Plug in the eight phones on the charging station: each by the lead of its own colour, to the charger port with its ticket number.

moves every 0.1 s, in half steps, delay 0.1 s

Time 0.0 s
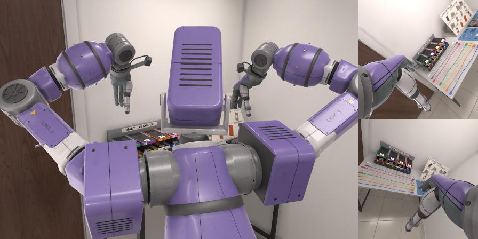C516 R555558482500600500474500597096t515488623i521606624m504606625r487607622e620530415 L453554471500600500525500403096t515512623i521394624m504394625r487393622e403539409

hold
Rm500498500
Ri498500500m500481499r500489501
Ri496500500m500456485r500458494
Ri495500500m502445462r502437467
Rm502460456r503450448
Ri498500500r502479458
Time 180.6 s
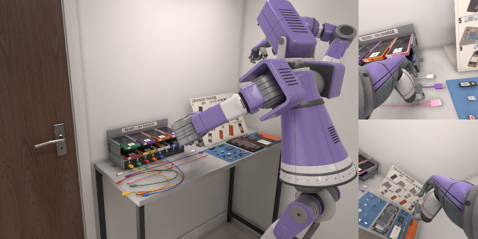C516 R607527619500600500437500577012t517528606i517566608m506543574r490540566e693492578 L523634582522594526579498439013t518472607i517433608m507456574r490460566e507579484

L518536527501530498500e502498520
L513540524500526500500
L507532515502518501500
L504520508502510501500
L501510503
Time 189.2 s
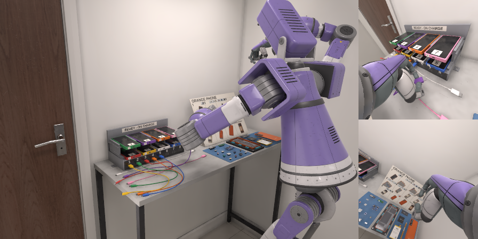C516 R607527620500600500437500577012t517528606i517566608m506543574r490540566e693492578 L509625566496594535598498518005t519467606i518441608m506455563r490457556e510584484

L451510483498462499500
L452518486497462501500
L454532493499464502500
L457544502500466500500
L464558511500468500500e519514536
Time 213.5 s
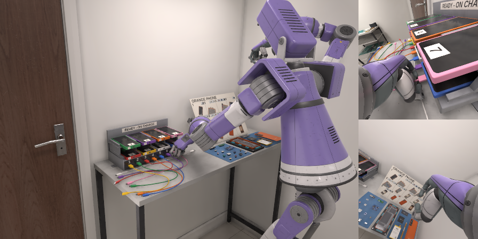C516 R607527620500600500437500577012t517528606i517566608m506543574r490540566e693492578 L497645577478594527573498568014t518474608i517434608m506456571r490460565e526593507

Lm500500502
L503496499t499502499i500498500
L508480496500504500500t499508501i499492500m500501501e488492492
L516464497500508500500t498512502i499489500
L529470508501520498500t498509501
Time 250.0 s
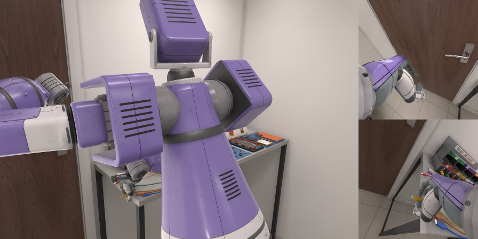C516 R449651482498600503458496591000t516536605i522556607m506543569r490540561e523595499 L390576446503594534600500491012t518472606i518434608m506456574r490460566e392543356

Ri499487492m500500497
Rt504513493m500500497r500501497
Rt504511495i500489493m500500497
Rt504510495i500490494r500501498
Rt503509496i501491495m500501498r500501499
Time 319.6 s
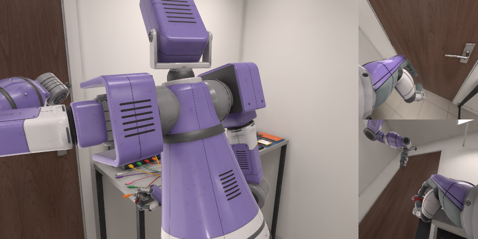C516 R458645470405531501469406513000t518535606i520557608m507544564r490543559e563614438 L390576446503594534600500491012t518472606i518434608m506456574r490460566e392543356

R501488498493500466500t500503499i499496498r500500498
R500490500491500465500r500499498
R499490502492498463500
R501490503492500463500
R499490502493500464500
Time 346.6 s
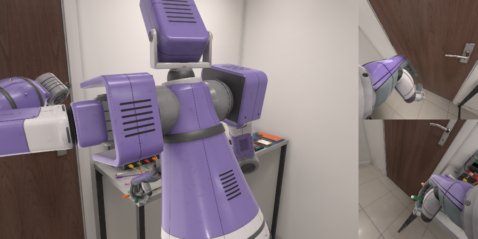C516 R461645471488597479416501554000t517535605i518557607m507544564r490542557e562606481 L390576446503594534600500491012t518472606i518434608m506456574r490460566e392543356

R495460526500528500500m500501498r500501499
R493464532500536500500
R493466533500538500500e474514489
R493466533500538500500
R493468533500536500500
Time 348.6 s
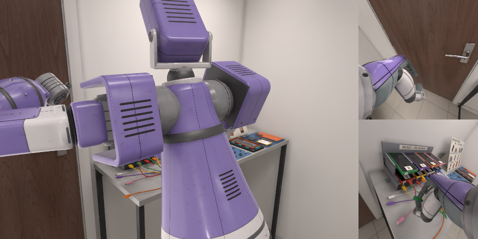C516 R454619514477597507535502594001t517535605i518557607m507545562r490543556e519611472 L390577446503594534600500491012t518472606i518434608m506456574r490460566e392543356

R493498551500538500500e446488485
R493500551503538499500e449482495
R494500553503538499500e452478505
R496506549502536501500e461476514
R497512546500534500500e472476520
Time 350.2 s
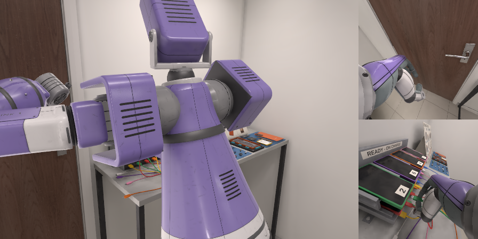C516 R451622536484597517577502564001t517535605i518557607m507545562r490543556e501601478 L390576446503594534600500491012t518472606i518434608m506456574r490460566e392543356

R493500508500506500500e494490513
R495500507500506500500
R494498506500506500500
hold
hold
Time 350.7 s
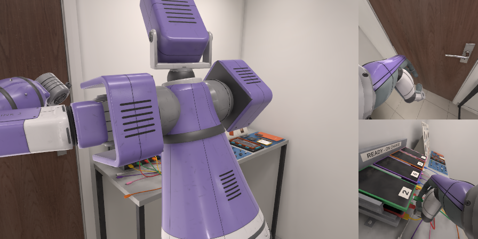C516 R450622537485597517580501560001t516536605i518557607m507545562r490543556e500599480 L390576446503594534600500491012t518472606i518434608m506456574r490460566e392544356

hold
R492500504500502500500t504513493i503487492m500500501
R490500505500506500500t504515492i503485491
R489500507499508502500t504516492i503484491
R489500509501508503500
R488498511502508501500i503483490
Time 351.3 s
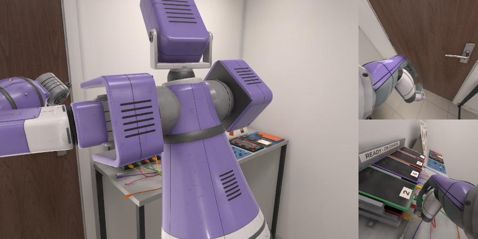C516 R449622538486597518583502556000t516537604i519557608m507545563r490543556e497597480 L390576446503594534600500491012t518472606i518434608m506456574r490460566e392544356

R487498513500508500500m500500499
R487498513500506500500
R485498512500506500500
R488498511
hold
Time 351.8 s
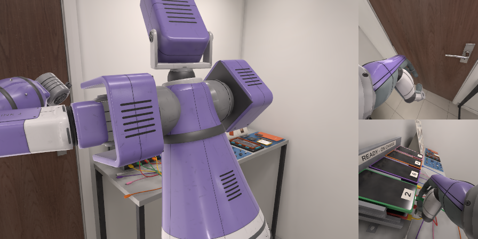C516 R448622539487597519587502550000t515537604i519557608m507545562r490543556e494594480 L390576446503594534600500491012t518472606i518434608m506456574r490460566e392544356

hold
R494498504500494500500t506513494i503484490
R495498502500492500500t507512495i503485491
R497500501500492500500t506511495
R499498502500492500500i503486492
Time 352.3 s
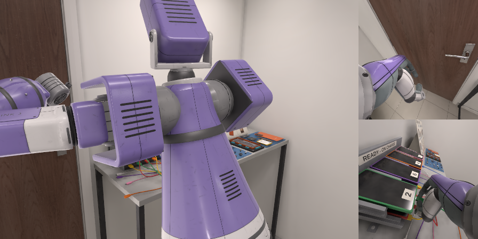C516 R448622539486597519585501553000t516537605i518557608m507545562r490543556e496596480 L390576446503594534600500491012t518472606i518434608m506456574r490460566e392544356

R499498502500494500500t505511495i503487492
hold
hold
R500500500t504511495
hold
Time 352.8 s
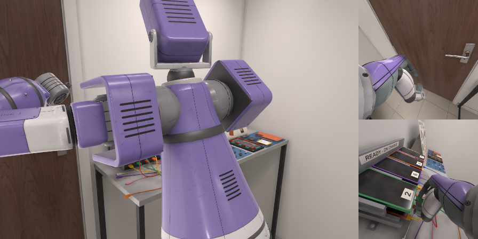C516 R448622538486597519583501556000t517536605i518557608m507545562r490543556e497597480 L390576446503594534600500491012t518472606i518434608m506456574r490460566e392544356

hold
hold
R500500500
hold
hold
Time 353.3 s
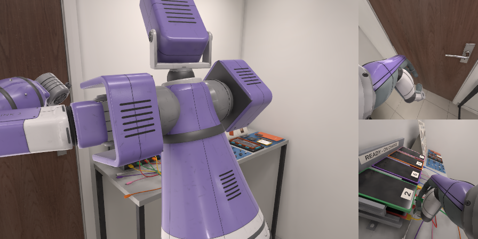C516 R448622538486597519583501556000t518536606i518557608m507545562r490543556e497597480 L390576446503594534600500491012t518472606i518434608m506456574r490460566e392544356

hold
Rt503511495i502488493
Rt501505498i501494497
Rt500499500i498499500
Ri495501500
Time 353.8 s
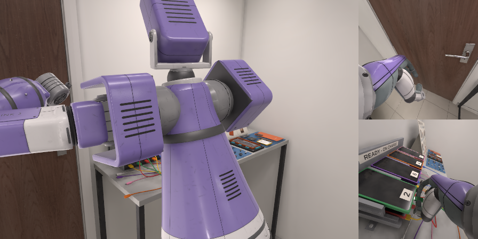C516 R449622538486597519583501556001t517535606i520557609m507545562r490543556e497597480 L390576446503594534600500491012t518472606i518434608m506456574r490460566e392544356

Rt501499500i499502500
Rt501498500i499502499
Rt500496501i499503499
Rt500496501
Rt500499500i499502500m500499503r500499502
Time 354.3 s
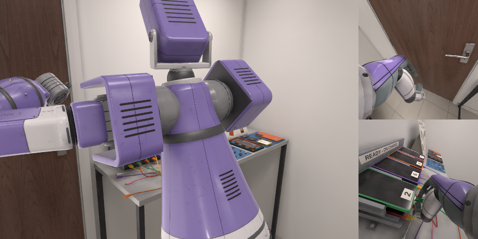C516 R448622538486597518583501556008t517531607i518562608m507545562r490543556e497597480 L390576446503594534600500491012t518472606i518434608m506456574r490460566e392544356

R503500499502498501500m500499506r500498506
R503498497503494503500i500501500m499500507r500497507
R507498492505492504500m499500506r500498506
R513498486505492504500m500500505r500500504
R517500482505494504500m500499504r500500503
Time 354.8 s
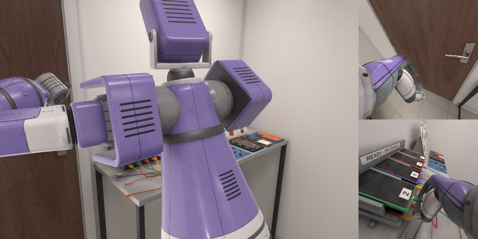C516 R450621537483596521580502560007t518531606i518563608m506544571r490540564e501600479 L390577446503594534600500491012t518472606i518434608m506456574r490460566e392544356

R514498484503496503500
R508498490m500500502
hold
hold
Ri500499500
Rt500505500i501495500e494502492
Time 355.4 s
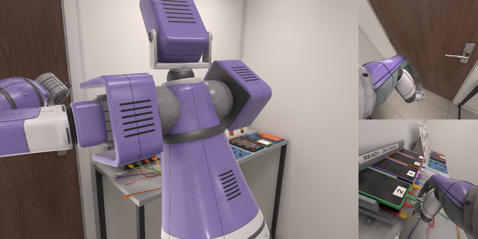C516 R452621534481596522579502561007t518532606i518563608m506544574r490540566e504603477 L390576446503594534600500491012t518472606i518434608m506456574r490460566e392544356

R500500500500502500500
R500502500500504500500i500495500
R499500502500506500500i500497500
R499500502500506500500
R497500501500506500500t500501500e488496492
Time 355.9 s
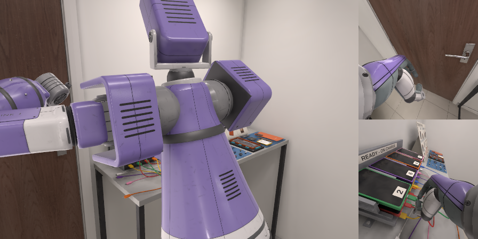C516 R452621535482596523582502558000t518537606i519557608m506544574r490540566e502602476 L390576446503594534600500491012t518472606i518434608m506456574r490460566e392544356

R495500502500508500500t500498500i500498499
R492500504500510500500t501502498i501495497m500500498r500500499
R491500507502508501500t501505497i501492496m500500497r500500497
R490500509502506501500t502508496i502491495m500500497
R488500511500506500500m500500497r500500497
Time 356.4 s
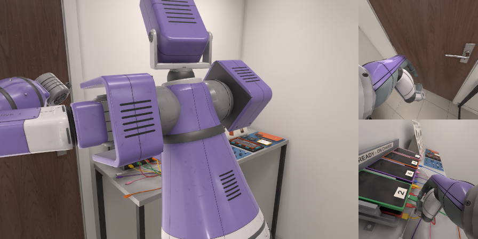C516 R451622535483596524585502552000t515538604i519554607m506544571r490540564e498600475 L390576446503594534600500491012t518472606i518434608m506456574r490460566e392544356

R485500512500504500500i501493497m500500497r500500497
R486500510500502500500t503504499i500494498m500500497
Ri501494498m500500497r500500497
Rt504502500i501495498m500500497r500501497
Rt504501500i501496499m500500497
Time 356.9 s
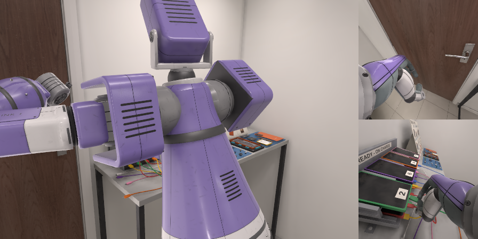C516 R450622536484596524587502550000t514539604i519554607m507544566r490541559e497599475 L390576446503594534600500491012t518472606i518434608m506456574r490460566e392544356

Rt504500501i500497499m500501498
R492500510t504500501m500501500r500501500
R494500511t504499501i500497499m500500502r500500502
R497500509m500499504r500500503
R497500509i500498500m500499504r500499503
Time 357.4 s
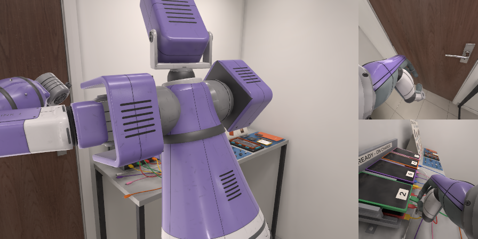C516 R450621536484596524587502550000t513537605i519554608m507544567r490541560e497599476 L390576446503594534600500491012t518472606i518434608m506456574r490460566e392544356

Rm500500503r500500503
Rm500500503
Rr500500502
hold
Rt504500501m500500501
R499500504500494500500t505499501i500501499m500500501r500500501e510502508
R499500502500488500500t505496501i500505499m500500502r500500502e518506510
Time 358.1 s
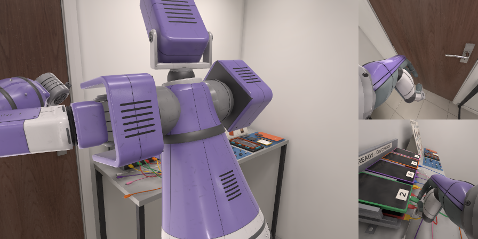C516 R450621536484596524586502551000t513537605i519554609m507543571r490541564e498600476 L390576446503594534600500491012t518472606i518434608m506456574r490460566e392544356

R499502502500486500500t504494501i499508499
R497502501500488500500t504494502i499507500m499500502e516506510
R497500501500492500500t504495501
hold
Rt500500499r500499501
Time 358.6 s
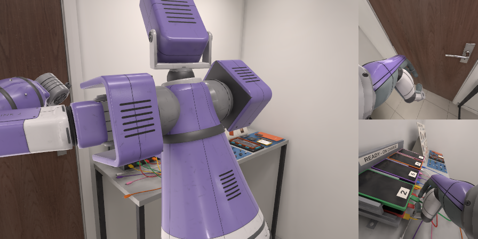C516 R450622536481596523581502559008t518530607i518563608m506543574r490541565e501601478 L390577446503594534600500491012t518472606i518434608m506456574r490460566e392544356

Rt499501500
Rt499503500i500497500
R495500502500498500500t500505500i501495500
R492500504500496500500e504494512
Rt500499500i500495500
R499500502i500499500
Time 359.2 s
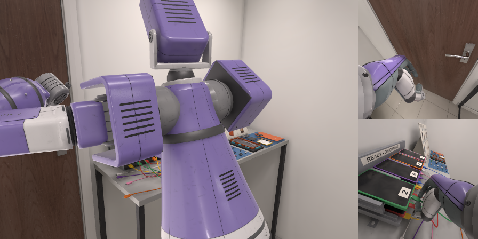C516 R449621537481596523580502560003t518534606i519559608m506543574r490540566e502600479 L390576446503594534600500491012t518472606i518434608m506456574r490460566e392543356

Rt501505497i501494496m500500499r500501498
Rt501512494i502489493m501500497r500500497
Rt502516492i503486491r500500497
Rm500500497r500500497
Rt502515493i503486492m500500497r500500497
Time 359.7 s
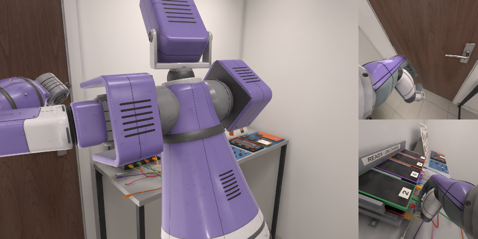C516 R449622537481596523580502560000t518535605i519556606m507543571r490540563e502600479 L390576446503594534600500491012t518472606i518434608m506456574r490460566e392543356

R499500502i503485492m500500497r500500497
R501502504500504500500m500500497r500500497
R500502506500510500500m500500497r500501497
R497500508500512500500
R497498509500510500500m500500497r500501498
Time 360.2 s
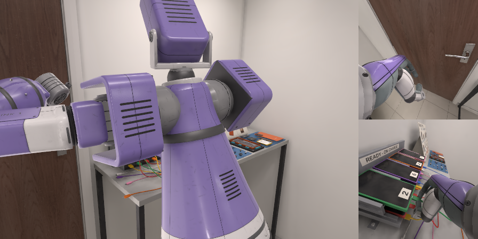C516 R449622537482596523583502556000t517536605i519556607m507543566r490541558e500599479 L390576446503594534600500491012t518472606i518434608m506456574r490460566e392543356

R496500511500508500500
R496500511500506500500
Ri503485490m500501499r500501499
hold
hold
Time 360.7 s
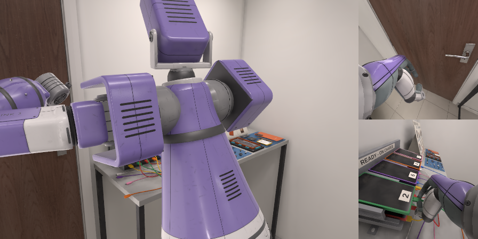C516 R449622538484596524586502552000t514536605i519556607m507544563r490542556e499598480 L390576446503594534600500491012t518472606i518434608m506456574r490460566e392543356

R493500508500502500500
R491500507
R489500509500502500500
hold
hold
Rt507514493i503484490m500501499r500501499
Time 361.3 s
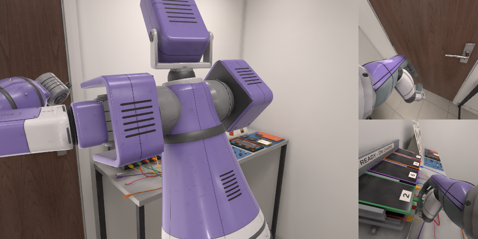C516 R449622538484596524587502550000t514537604i519556607m507544563r490542556e497597480 L390576446503594534600500491012t518472606i518434608m506456574r490460566e392543356

hold
R491500507500500500500
hold
hold
R495500507500494500500t505511495i502488493
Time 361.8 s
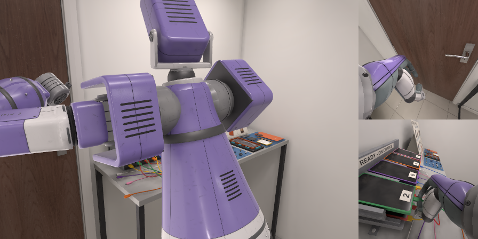C516 R449622538484596524587501550000t515537604i519556607m507545562r490543555e497597480 L390576446503594534600500491012t518472606i518434608m506456574r490460566e392543356

R499498504500488500500t502504499i501495498
R499498502500484500500t500499500i499500500e521510512
R500500500500486500500i498501500
R500500500500492500500t500498499i500501499
Rt500498500i500502499
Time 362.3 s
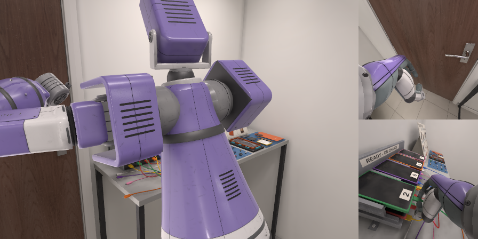C516 R449621538482596523581502559003t515534605i519559608m507545562r490543555e501599481 L390576446503594534600500491012t518472606i518434608m506456574r490460566e392544356

R500500500t500495500i499505499m500499502r500499502
Rt501495501i498506500m500499506r500499505
R501496498t502497501i499504500m500500507r500499505
R505480493500496500500t502500501m500500506r500499505e492506480
R511462487500490500500t502501501m500500506r500499505e487512459
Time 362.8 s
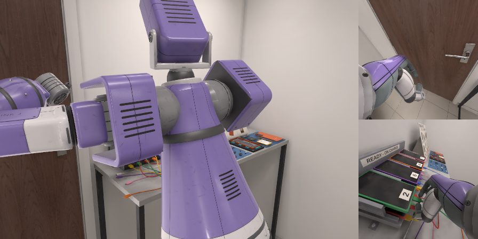C516 R449620538481596523580502560010t516529606i518564607m507544569r490542561e501600479 L390576446503594534600500491012t518472606i518434608m506456574r490460566e392544356

R517466476500480500500r500499504e506522464
R519480470501470498500r500499503
R519490470499464497500m500500501r500499502
R514494473498464499500e546522503
R509498475498462499500
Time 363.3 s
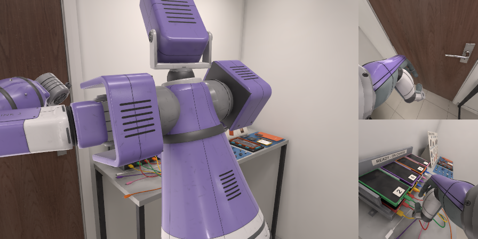C516 R453614530476596516561502579009t517530607i518565607m507544574r490540566e508606474 L390576446503594534600500491012t518472606i518434608m506456574r490460566e392544356

R506500477501462498500
R503502478501462498500
R502506477498462499500
R501508479498462499500
R500506481501462498500
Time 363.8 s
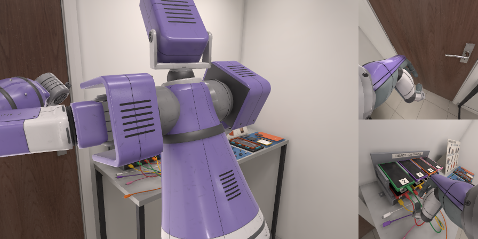C516 R454615523473596507529501596009t517530607i518565607m507544574r490540566e519611474 L390576446503594534600500491012t518472606i518434608m506456574r490460566e392544356

R500506483501464498500
R498508482498464499500e544500519
R498508482498462499500e550494532
R500508483500462500500e544496526
R498510482500464500500e538500513
